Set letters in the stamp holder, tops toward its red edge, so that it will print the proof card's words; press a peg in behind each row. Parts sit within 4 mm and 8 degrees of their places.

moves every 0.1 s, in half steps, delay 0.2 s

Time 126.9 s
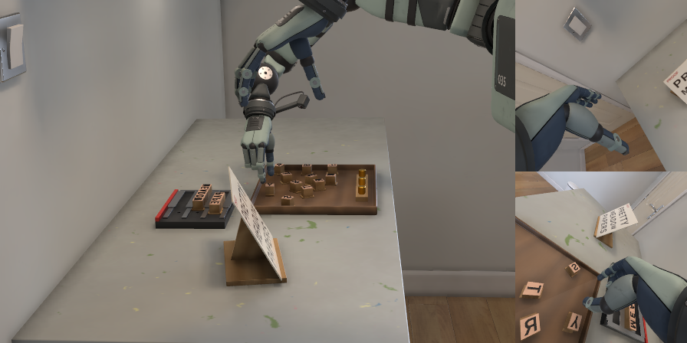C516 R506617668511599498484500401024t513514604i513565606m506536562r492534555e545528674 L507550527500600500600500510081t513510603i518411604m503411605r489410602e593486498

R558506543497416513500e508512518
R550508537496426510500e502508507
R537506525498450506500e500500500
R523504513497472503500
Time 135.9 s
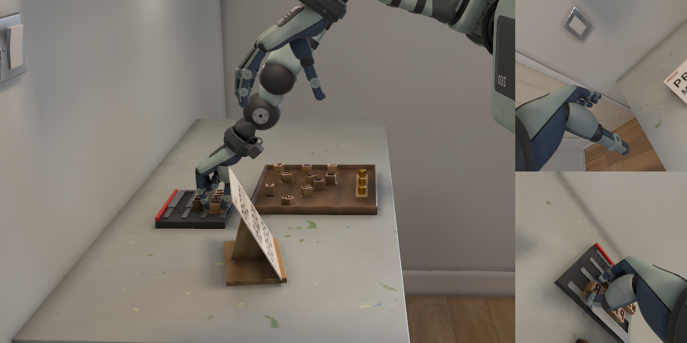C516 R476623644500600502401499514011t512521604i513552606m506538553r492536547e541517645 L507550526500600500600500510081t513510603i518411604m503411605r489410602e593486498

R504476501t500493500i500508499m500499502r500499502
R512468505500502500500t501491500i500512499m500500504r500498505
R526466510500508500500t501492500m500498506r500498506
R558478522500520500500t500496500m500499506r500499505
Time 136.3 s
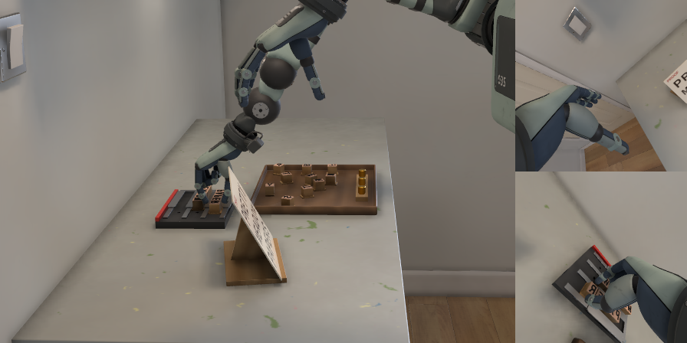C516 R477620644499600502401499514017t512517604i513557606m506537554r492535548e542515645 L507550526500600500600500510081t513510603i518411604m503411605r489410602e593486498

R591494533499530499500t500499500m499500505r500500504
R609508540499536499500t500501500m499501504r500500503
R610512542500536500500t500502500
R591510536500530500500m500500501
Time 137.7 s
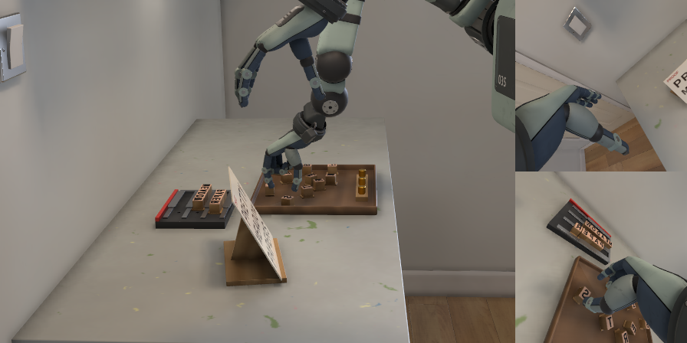C516 R510619656500600500414500550025t513514604i513565605m505537562r492534555e547504647 L507550526500600500600500510081t513510603i518411604m503411605r489410602e593486498

R510500498
R507498498
R506498500
hold
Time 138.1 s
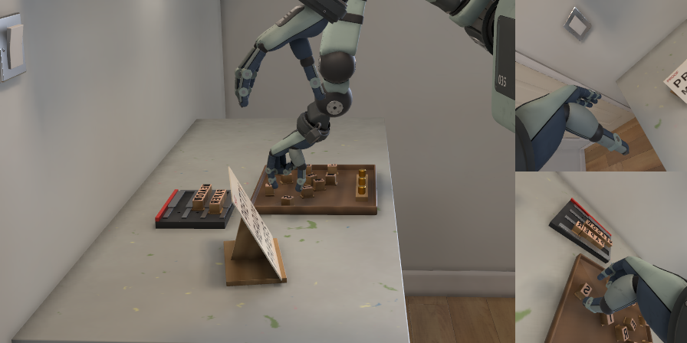C516 R512619655500600500414499550025t513514604i513565605m505537562r492534555e548504646 L508550526500600500600500510081t513510603i518411604m503411605r489410602e593486498

hold
hold
hold
R501508499t500503500i500497500
R500518497t500505500i500495500e488520505
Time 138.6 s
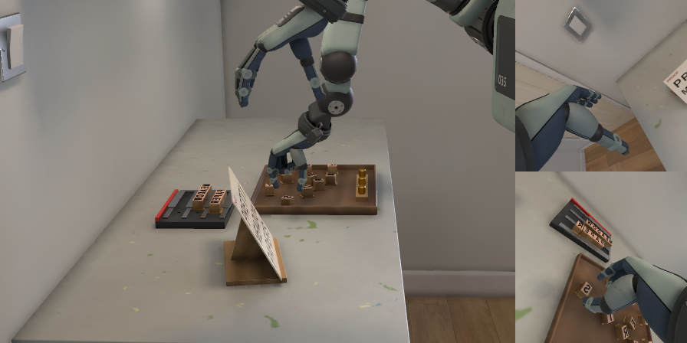C516 R512619655500600500414499550025t513514604i513565605m505537562r492534555e548504646 L507550526500600500600500510081t513510603i518411604m503411605r489410602e593486498

R499524499e485526505
R500526500t500504500i500496500
R501520501t500504500i500496500
R503512500i500496500
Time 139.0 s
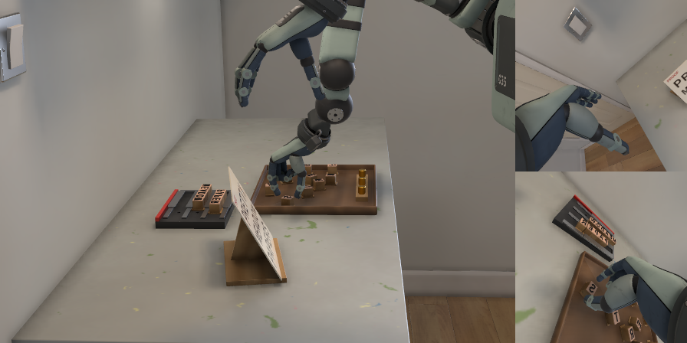C516 R512623655500600500414500550018t513518604i513561605m505536562r492534555e546507647 L507550526500600500600500510081t513510603i518411604m503411605r489410602e593486498

Rt499504500i499495500
Rt499504500i499495500
R501500501t500504500i500495500
Rt500504500i501495500
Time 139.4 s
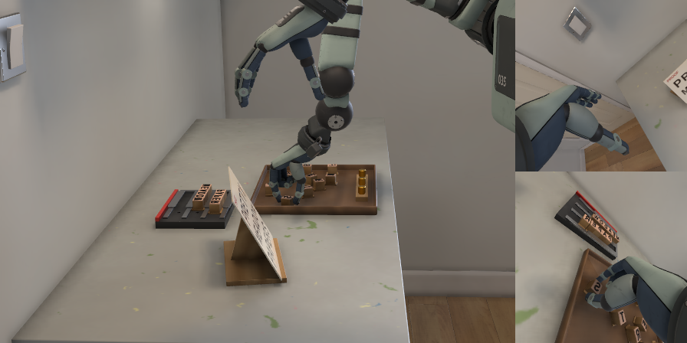C516 R512626655500600500414500550012t513522604i513556605m505536562r492534555e544510646 L508550526500600500600500510081t513510603i518411604m503411605r489410602e593486498

Rt500500499i500498500
Rt501505498i501494498
Rt501511497i502489496m500500497r500500498
Rt501515496i502487495
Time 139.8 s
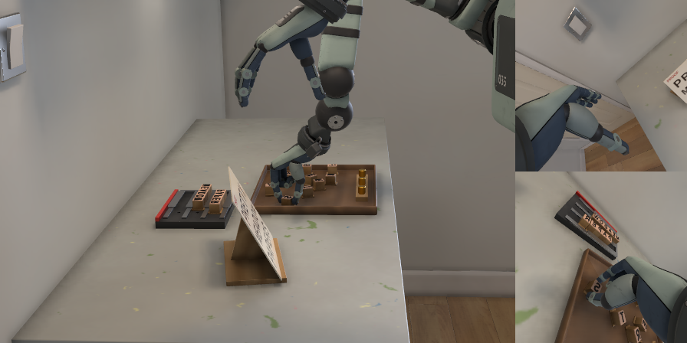C516 R512626655500600500414499550009t513523604i513553606m505536562r492534555e544510646 L508550526500600500600500510081t513510603i518411604m503411605r489410602e593486498

Rr500500497
Rm500500497
R501494501r500500498
R501480501m500500497r500500498
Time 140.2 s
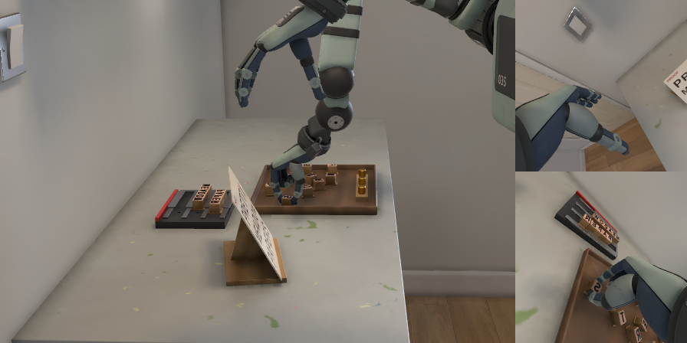C516 R512626655500600500414499550007t512525604i513552605m505537559r492534553e544510646 L507550526500600500600500510081t513510603i518411604m503411605r489410602e593486498

R500464500500498500500
R494452495500496500500t502514496m500500497r500500498
R478450489500492500500
R441468470500482500500i502487496m500500498r500500498
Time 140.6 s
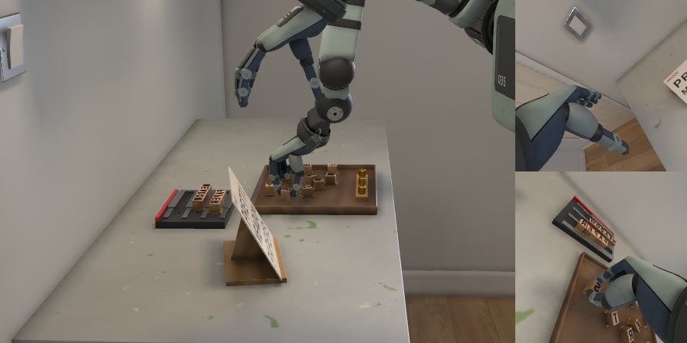C516 R511621655500600500413499549007t512525604i513552605m505537556r492534551e546506647 L507550526500600500600500510081t513510603i518411604m503411605r489410602e593486498

R405490453500470500500
R386502445501464501500m500501499r500501498
R385504443500462503500
R405504450500468503500
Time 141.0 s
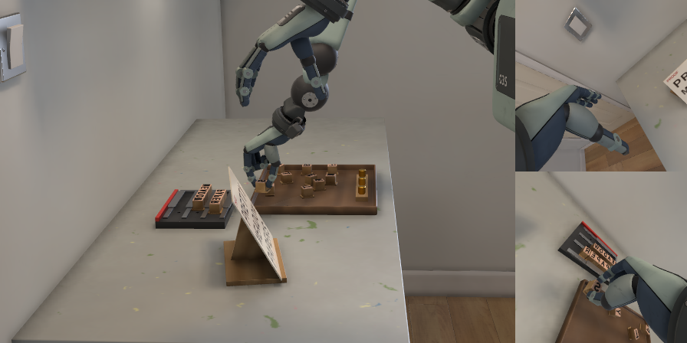C516 R496615647500600501406499535007t513525604i513552605m505537554r492534549e548503647 L508550526500600500600500510081t513510603i518411604m503411605r489410602e593486498

R431500463500476503500
R462498480500486503500t501513496r500501499
R487498494
R499500499
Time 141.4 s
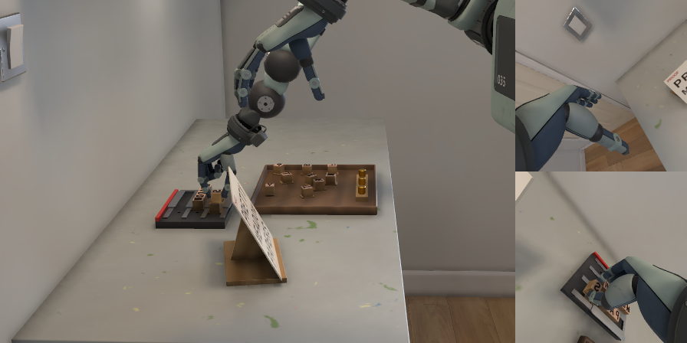C516 R477616638498600501401498514008t513525604i513552605m505538553r492535547e544511644 L507550526500600500600500510081t513510603i518411604m503411605r489410602e593486498

hold
hold
hold
R503508503501500508500
R504516504501498517500
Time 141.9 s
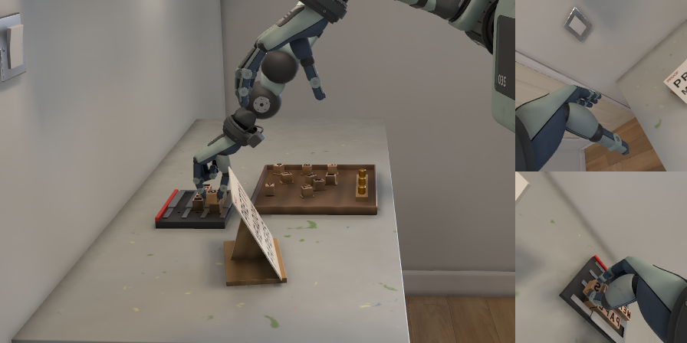C516 R476616638498600501401498513008t513525604i513552605m505538553r492536547e543512643 L507550526500600500600500510081t513510603i518411604m503411605r489410602e593486498

R504520504501498520500
R503520505501500517500
R504516511501500511500
R505508518
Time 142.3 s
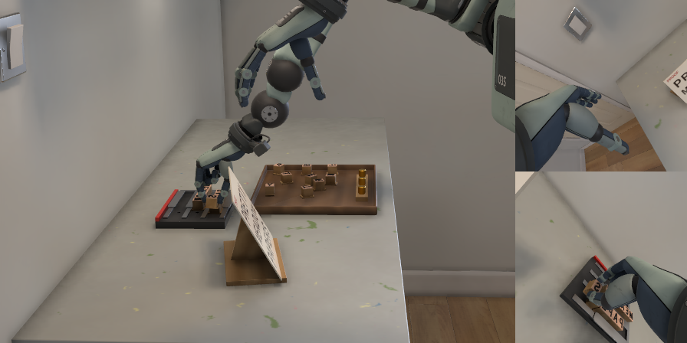C516 R476619638488599502401488512008t513525604i513552605m505538553r492536547e542514643 L508550526500600500600500510081t513510603i518411604m503411605r489410602e593486498

R506502527
R506500529
R504504520
R502506507
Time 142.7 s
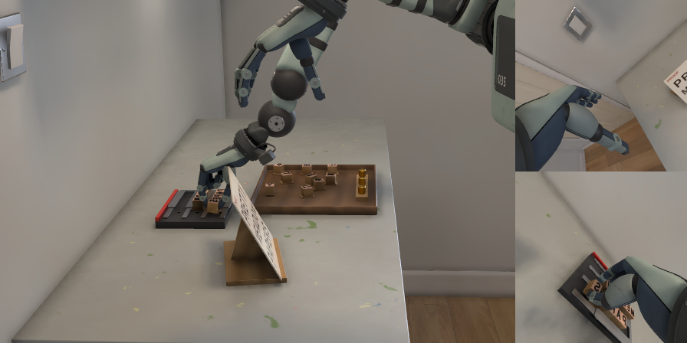C516 R476622642483599502402483512008t513525604i513552605m505538553r492536547e541516645 L507550526500600500600500510081t513510603i518411604m503411605r489410602e593486498

R504504501
R508500499
R508500499500500494500
R504500498499500489500
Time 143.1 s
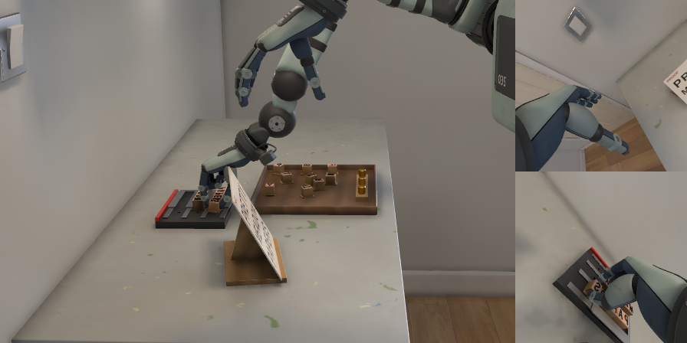C516 R477623644483599502402483512008t513525604i513552605m505538553r492536547e541517646 L507550526500600500600500510081t513510603i518411604m503411605r489410602e593486498

R501502499497500482500
R499502499497500479500
R499502499499500486500
R500502500500500494500
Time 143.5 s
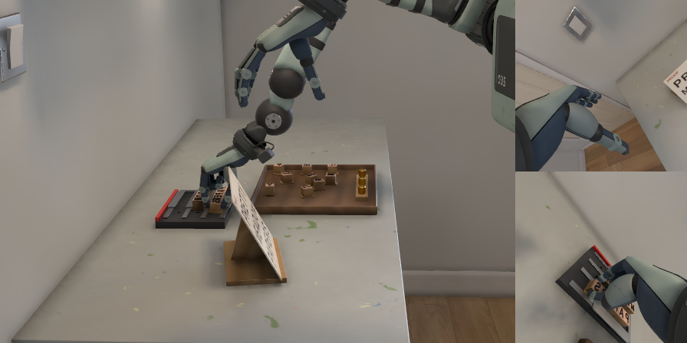C516 R477623644491600502401491512007t513526604i513553605m505538553r492536547e541516646 L507550526500600500600500510081t513510603i518411604m503411605r489410602e593486498

hold
hold
hold
Rt501506499i501493498
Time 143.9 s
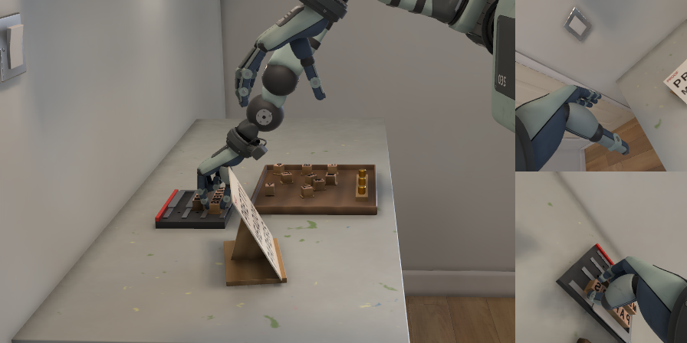C516 R477624644497600501401497512007t512526604i513553605m505538553r492536547e541517647 L508550526500600500600500510081t513510603i518411604m503411605r489410602e593486498

R501498501t500501500i500500501
Rt500499500i500501500
hold
R500498500t500499500i500500499
R501496499t500499500i500501500
R502496489503500497500t500495500i500505500
R502496480505500494500i500505500m500499504r500499504
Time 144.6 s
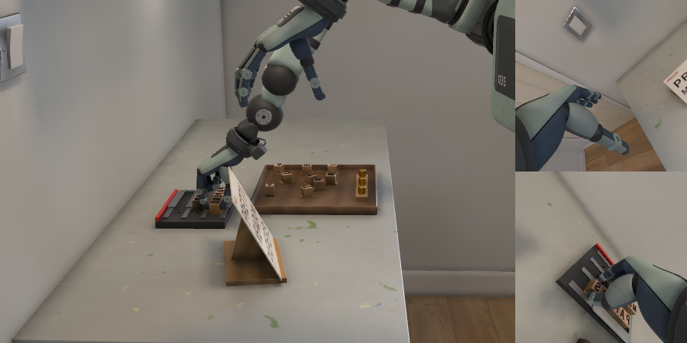C516 R477624644497600501401497512010t512523604i513555606m505538553r492536547e541517647 L507550526500600500600500510081t513510603i518411604m503411605r489410602e593486498

R500498473508500497500m500500505r500498505
R500500476510500498500i500501500m500500505r500498506
R500500484m500500505r500499505
Rr500500504
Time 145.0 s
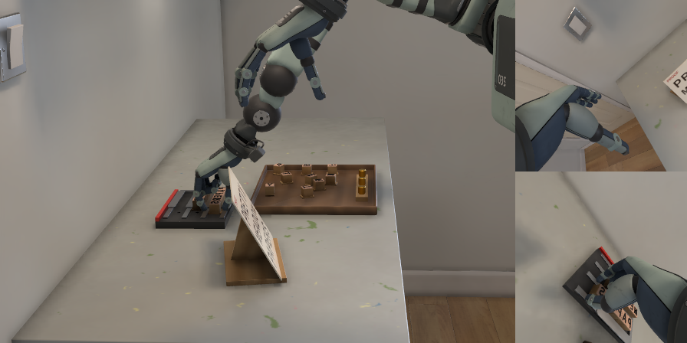C516 R476623639500600506401500512017t512519604i513560606m505537558r492534551e541517641 L508550526500600500600500510081t513510603i518411604m503411605r489410602e593486498

Rm500499503
R501498501m500500502
Rt501501501i500497500
Rt501504501i500494500
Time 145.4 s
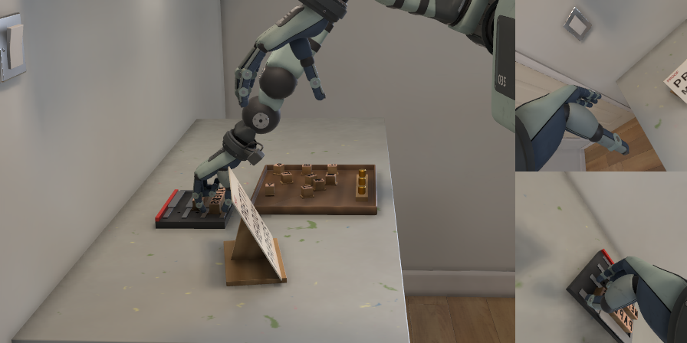C516 R476623638501600507401500512017t512519604i513560606m505536561r492534555e541517640 L508550526500600500600500510081t513510603i518411604m503411605r489410602e593486498

R503500500t500505500i500494500
Rt500506500i500494500
R503500500t500506500i501493500
R501500501t500505500i501493500
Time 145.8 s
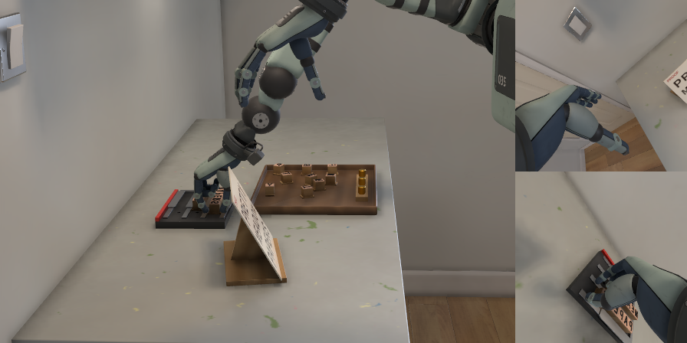C516 R476623638501600507401500512011t513522605i513554606m505537562r492534555e541517640 L507550526500600500600500510081t513510603i518411604m503411605r489410602e593486498

R501502501t500506500i501493500
Rt500506499i501493499
R502500504t500506500i501494499
Rt500505500i500496499
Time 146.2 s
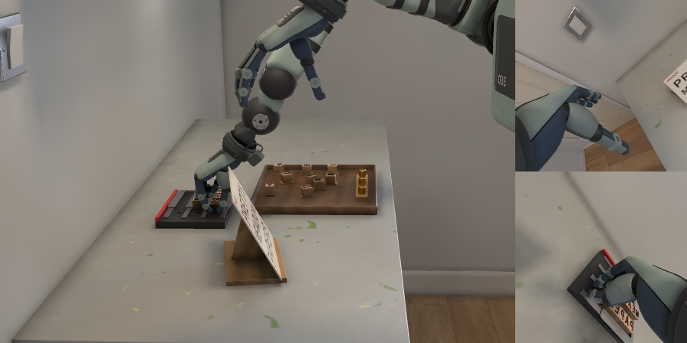C516 R476624638501600507401500512000t513529605i514547606m505537562r492534555e541518640 L508550526500600500600500510081t513510603i518411604m503411605r489410602e593486498

R503500508t500504500
R504498517t500503499i500498499
R504498525t500508497i501492497m500500499r500500499
R504498525t500505498i501494498m500500497r500500498
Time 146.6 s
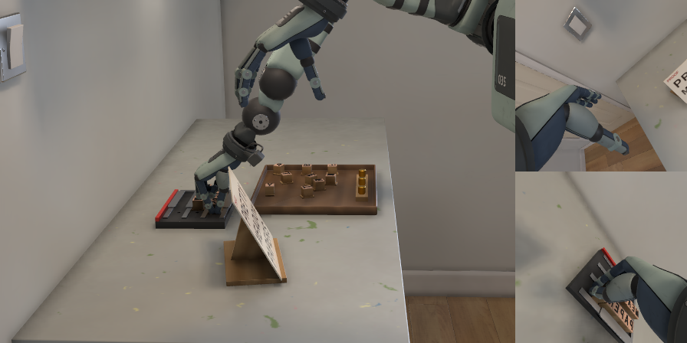C516 R476624639501600507401500512000t513533605i514543605m505537562r492534555e541518640 L507550526500600500600500510081t513510603i518411604m503411605r489410602e593486498

R504500520r500500497
R503498518m500500497
R504498517m500500498r500501498
R502498513
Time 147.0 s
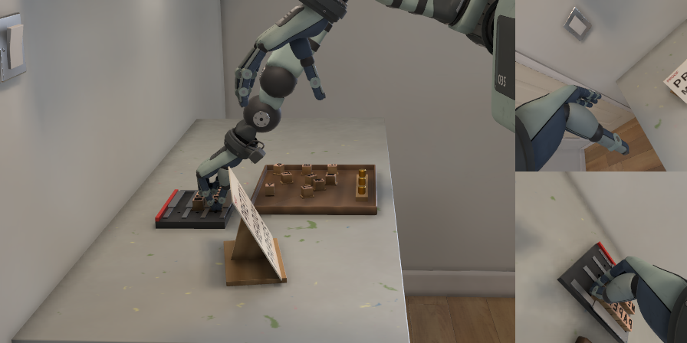C516 R477624644501600507401500512000t512534604i514542605m505537560r492534553e541517643 L508550526500600500600500510081t513510603i518411604m503411605r489410602e593486498

R503498508m500500499
Ri501496499r500500499
Rt500509497i502491497
R501496501t500514495i502485494m500500498r500500498
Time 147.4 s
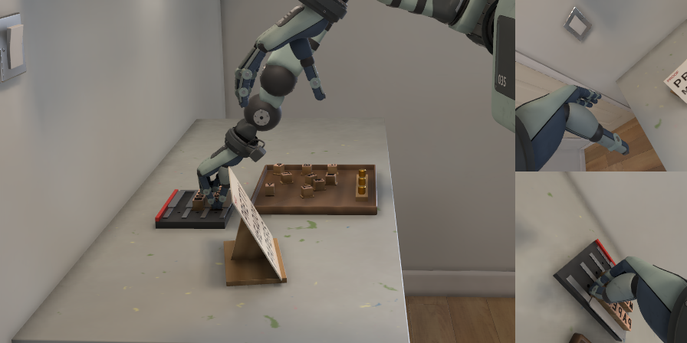C516 R477624646501600507401500512000t514534605i514542605m505537558r492535551e541517645 L507550526500600500600500510081t513510603i518411604m503411605r489410602e593486498

R501494499t500515494i502485493
R501494496i501486494m500500497r500500498
Rt501513496i500490496r500501498
Rt501516494i501486494m500501498
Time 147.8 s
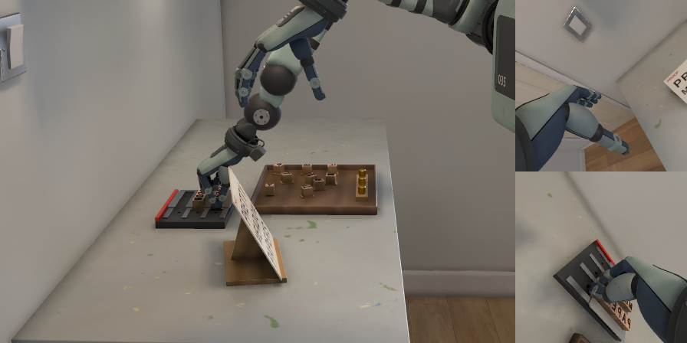C516 R477624645501600507401500512000t513534604i516541605m505537556r492535550e541517644 L507550526500600500600500510081t513510603i518411604m503411605r489410602e593486498

Rt501511497i500491497
Rt501506498i499496498m500500501r500500501
Rt501504500i499500500m500499504r500499503
Rt501503499i500501500m500499505r500499505
Rt500503499m500500505r500499505
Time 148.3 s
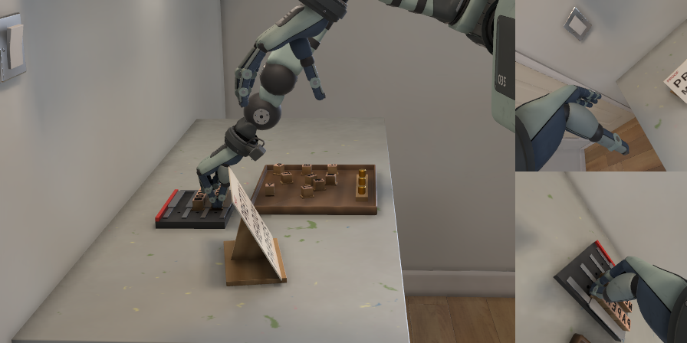C516 R477623645501600507401500512000t512533605i514541605m505537554r492536548e541517644 L507550526500600500600500510081t513510603i518411604m503411605r489410602e593486498

Rt500504498i500499499m500500504
hold
Rt500504499r500500501
hold
